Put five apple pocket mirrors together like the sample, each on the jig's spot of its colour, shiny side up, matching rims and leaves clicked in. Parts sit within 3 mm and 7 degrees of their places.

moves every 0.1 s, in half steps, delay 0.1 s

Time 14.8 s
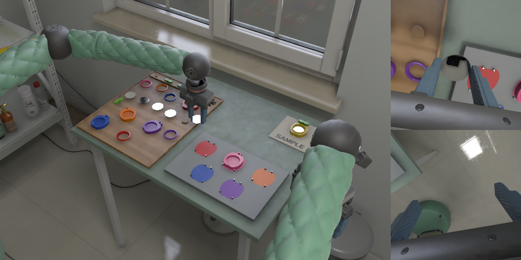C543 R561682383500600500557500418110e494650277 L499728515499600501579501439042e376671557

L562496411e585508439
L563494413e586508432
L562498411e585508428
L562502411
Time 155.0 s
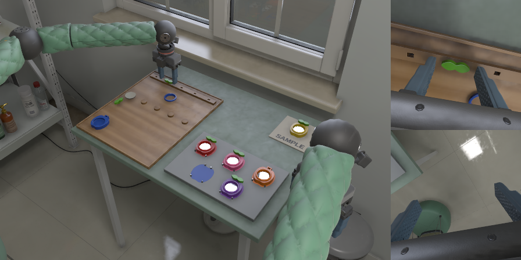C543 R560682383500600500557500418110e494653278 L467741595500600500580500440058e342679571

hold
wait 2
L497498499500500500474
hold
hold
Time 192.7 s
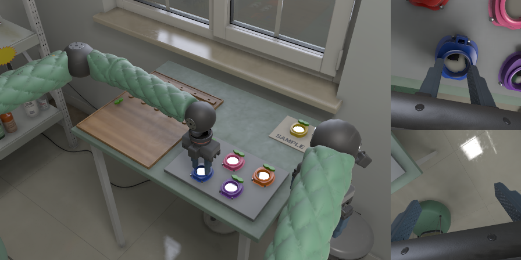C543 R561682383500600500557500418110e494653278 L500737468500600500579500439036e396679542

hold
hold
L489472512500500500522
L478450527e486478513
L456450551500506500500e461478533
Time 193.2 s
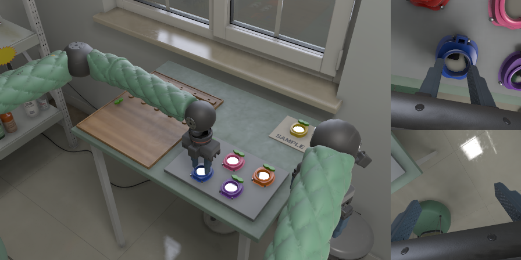C543 R561682383500600500557500418110e494653278 L499735469500600500579500439036e396678542

Re506502511 L436466571500514500500e439490549
L425480588500526500500e422498557
L423496590500538500500e419510554
L427494589500548500500e418506550
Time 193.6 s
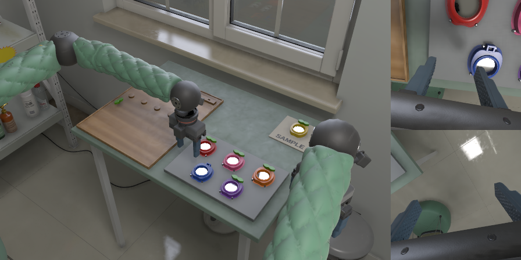C543 R560683383500600500557500418110e494653278 L487728482500600500573500431058e382674553

Re506500513 L426498585501552502500e420508545
L427496587501554502500e417506542
L423496590500556500500e412504539
L423502588498556501500e411508535
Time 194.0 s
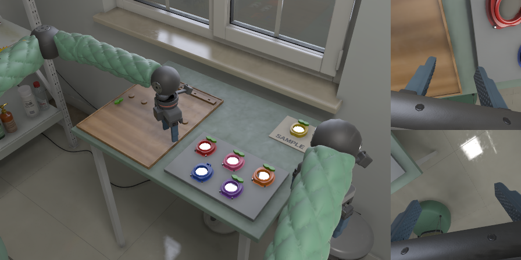C543 R561682383500600500557500418110e494653278 L473727501500600500543500410058e362674564

L427498587500554500500e416506531
L426494591500556500500e412504526
L423498590501558502500e412506522
Re509510514 L425502588501556502500e415508519
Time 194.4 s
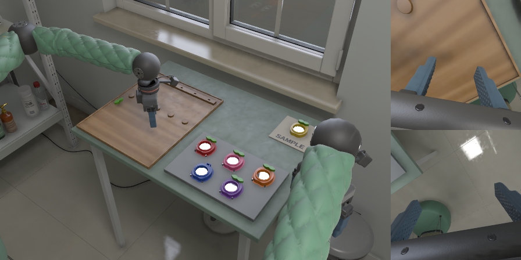C543 R561682383500600500557500418110e494652278 L457727520501600500503500400058e340674572

L425498590500556500500e412504516
L427500587500554500500e417508512
L425492590500556500500e416502508
L423498588500552500500e419504505
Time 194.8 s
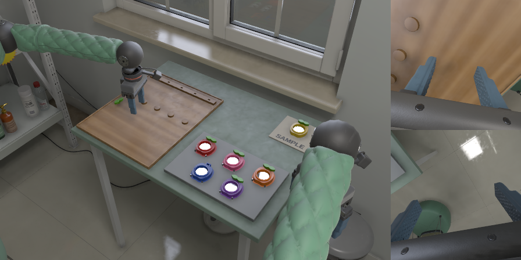C543 R561682383500600500557500418110e494654278 L441728539500600500463500407058e320675575

L425502588502544499500e420504502
L430508584502532499500
L437516575500520500500
L458524551
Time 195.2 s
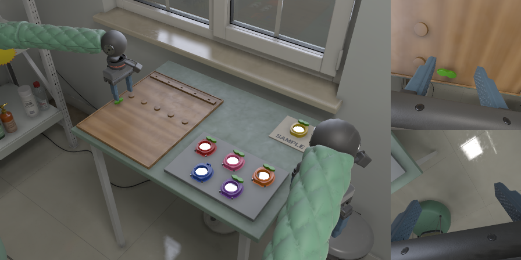C543 R560682383500600500557500418110e494654278 L426728557501600500436500423058e300675576

L476526529501502502500
L491516510
hold
hold
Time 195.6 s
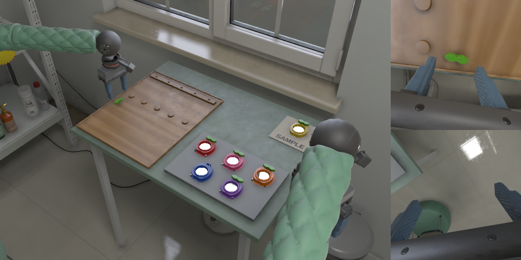C543 R560682383500600500557500418110e494654278 L420733565500600500433499426058e294677575

hold
hold
hold
L499510498
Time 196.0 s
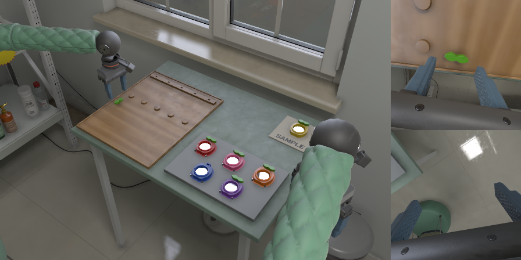C543 R560682383500600500557500418110e494654278 L420733565500600500433500426058e294677575

L497522497
L497530497
L497532499
L498526501
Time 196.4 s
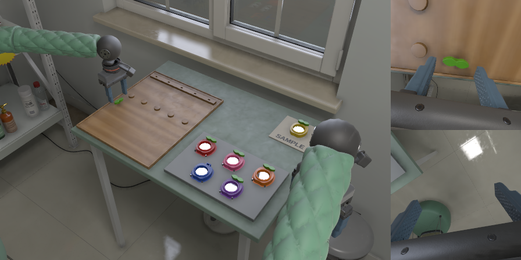C543 R560682383500600500557500418110e494654278 L420738564500600500433500426058e294678575

L498518501e511504500
L498508501
hold
hold
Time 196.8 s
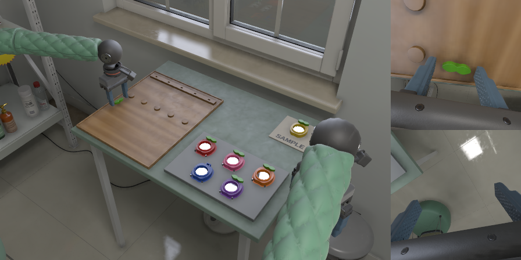C543 R560682383500600500557500418110e494653278 L420742564500600500433500426058e294679575

hold
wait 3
L497496497
hold
hold
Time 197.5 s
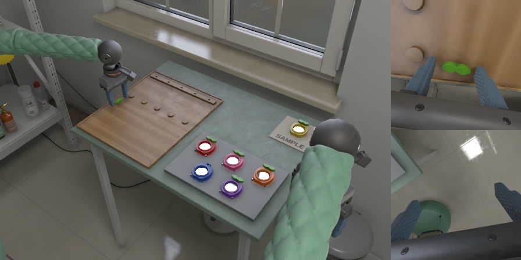C543 R560682383500600500557500418110e494653278 L420742564500600500433500426058e294679575

hold
L498498501499500498475
hold
hold
hold
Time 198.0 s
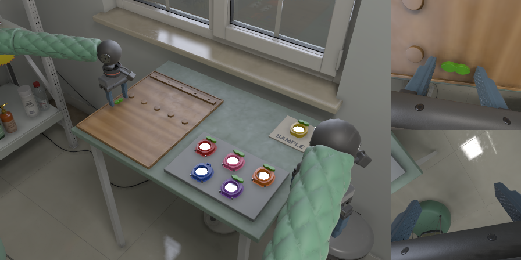C543 R560682383500600500557500418110e494653278 L420742564500600500433500426052e293679575

hold
hold
hold
L497498499500500500490
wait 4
L502468495
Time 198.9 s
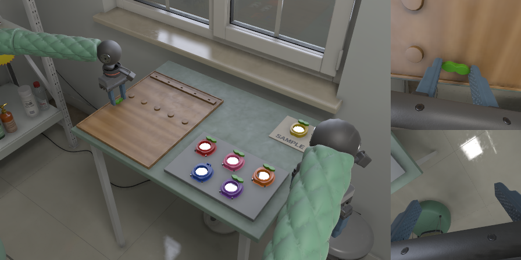C543 R560682383500600500557500418110e494653278 L420742564500600500433500426040e294679575

L511440488500498500500
L532428465500494500500
L552436444500486500500
L569458425500474500500e596490503
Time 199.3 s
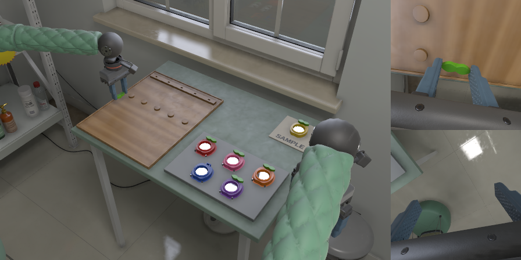C543 R560682383500600500557500418110e494653278 L425731559500600500435500424040e297677576

L575480417500462500500e606494499
L575494419500454500500e604502495
L577498418500448500500e611504491
L577498416500446500500
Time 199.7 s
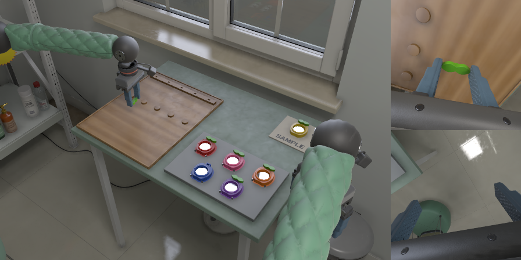C543 R561682383500600500557500418110e494653278 L441727542500600500460500408040e316675576

L578498414500444500500
L577494416499444498500
L575498419499444498500e607506473
L575498417499444498500e608500469
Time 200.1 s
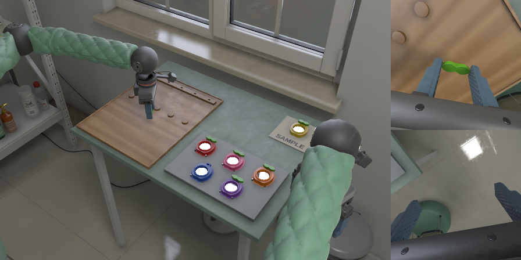C543 R561682383500600500557500418110e494653278 L458727524500600500500500400040e338676572

Re506500513 L575498419500444500500
L577498416500444500500
L579494415501444497500
L576500414501444497500
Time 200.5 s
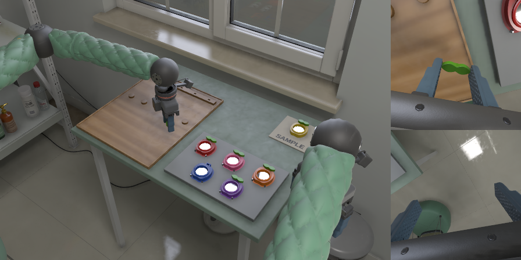C543 R561682383500600500557500418110e494653278 L475727507499600500539500408040e359674565

L577496418499444498500
L576496421499450498500
L577498416499456498500e603504432
L574502419500468500500
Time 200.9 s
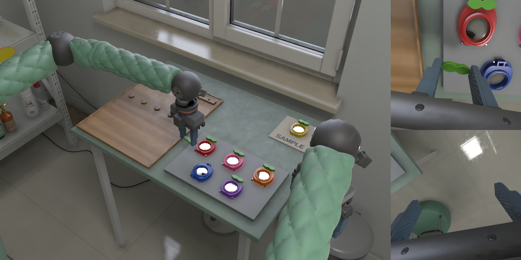C543 R561682383500600500557500418110e494653278 L492728489500600500571500430040e380676554

L565504426499480498500
L544510451499492498500
L524514472
L509510488
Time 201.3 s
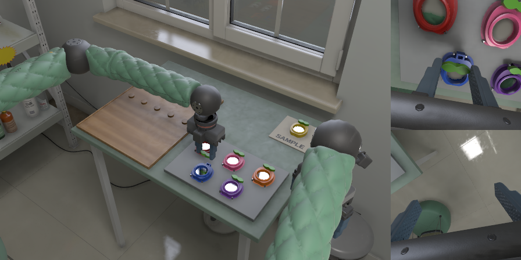C543 R561682383500600500557500418110e494653278 L504730476500600500580500439040e395676543

hold
L498496501
hold
L498498501500498500500
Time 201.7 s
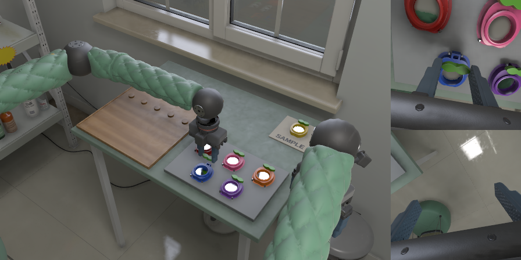C543 R560682383500600500557500418110e494653278 L505731475500600500579500439040e397678541

L498502501500496500500
L496510501500496500500
L496516501
L496520501
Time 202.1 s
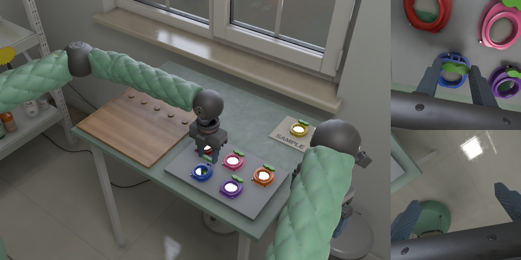C543 R561682383500600500557500418110e494653278 L505733475500600500581500441040e397678541

L498518501
L498514501
L498512501e509510490
L496510501e511508490
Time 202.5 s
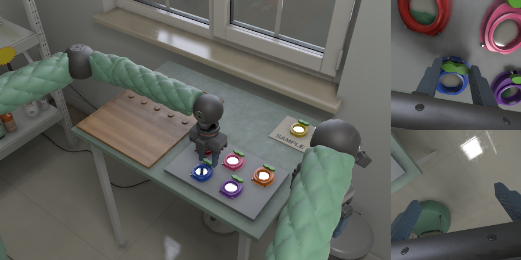C543 R561682383500600500557500418110e494653278 L505737475500600500581500441040e397681541

L496510499e511508490
L497508499
hold
hold
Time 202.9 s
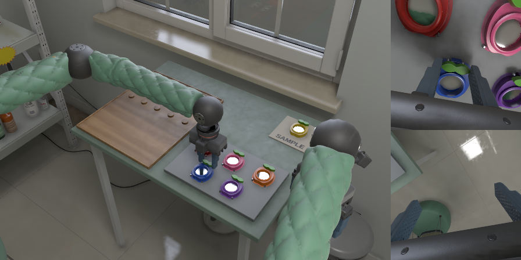C543 R560682383500600500557500418110e494653278 L505738475500600500581500441040e397681541

L498506501
L498514501
L498520501
L498524501
L498524501
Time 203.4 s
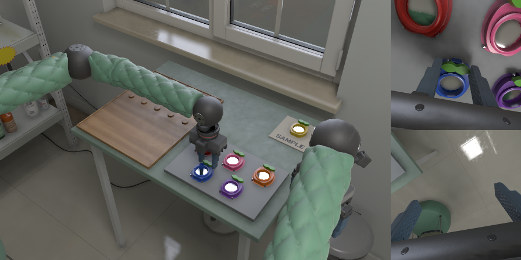C543 R560682383500600500557500418110e494653278 L505738475500600500581500441040e397681541

L498522501
L498510501
L498500501500502500500
L497498499
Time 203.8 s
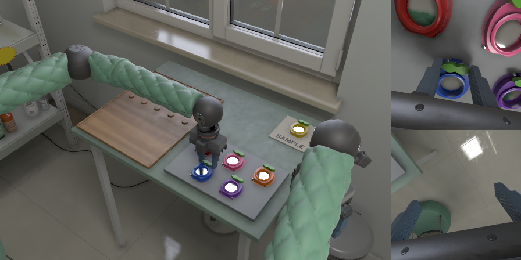C543 R560682383500600500557500418110e494653278 L505738475500600500581500441040e397681541

hold
L496498499
hold
L497498499499500498534
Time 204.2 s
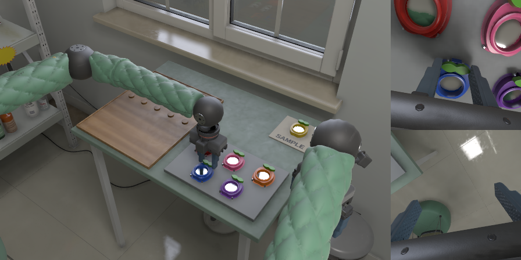C543 R561682383500600500557500418110e494653278 L505738475500600500580500440040e397681541

hold
hold
L496496501
L496492501
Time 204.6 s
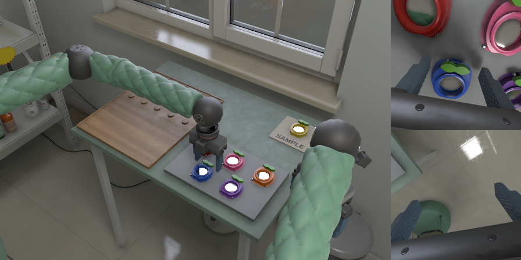C543 R561682383500600500557500418110e494653278 L505739475500600500580500440074e397681541

L496472501
L497450499
L495424493e515468488
L492410488e514456491
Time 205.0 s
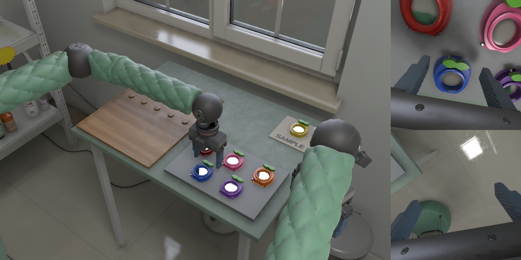C543 R560682383500600500557500418110e494653278 L505734475501600500580500440074e396679542

L488402485
L485404482
L486408477
L484414474
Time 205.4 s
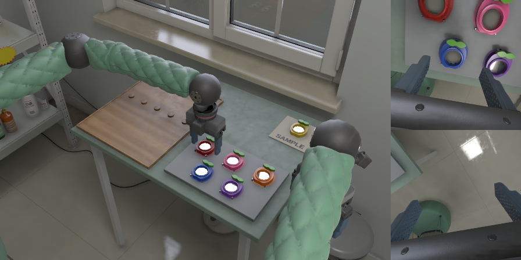C543 R560682383500600500557500418110e494653278 L503715472501600500580500440074e397669541

L486434477e514468485
L488448483e516474484
L492474490
hold
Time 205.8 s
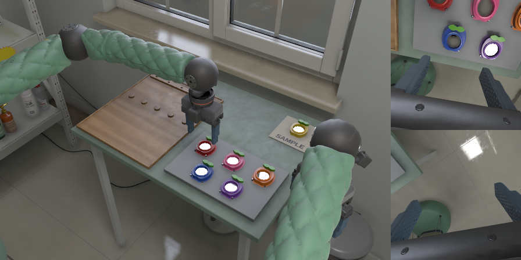C543 R560682383500600500557500418110e494653278 L501700467500600500580500440074e398661540

L498498501
hold
hold
hold
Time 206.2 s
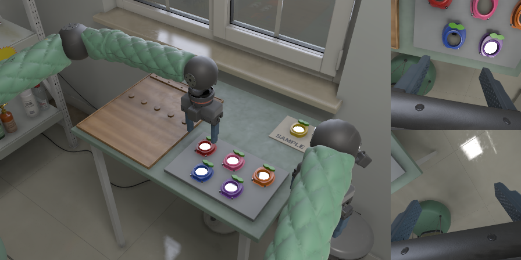C543 R561682383500600500557500418110e494653278 L501699467500600500580500440074e398661540

hold
hold
hold
hold
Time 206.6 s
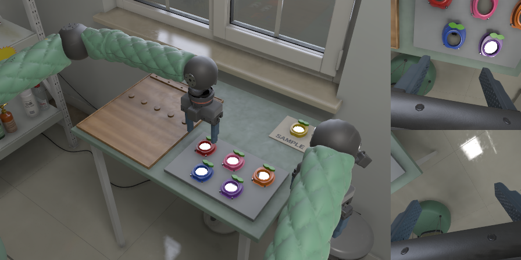C543 R560682383500600500557500418110e494653278 L501699467500600500580500440074e398661540

hold
hold
hold
hold
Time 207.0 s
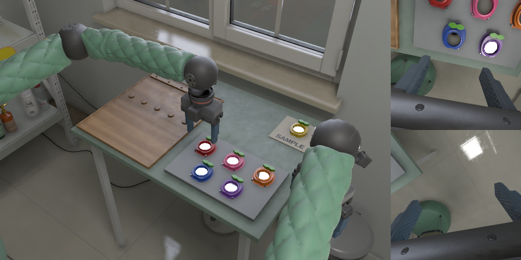C543 R560682383500600500557500418110e494653278 L501699467500600500580500440074e398661540

done
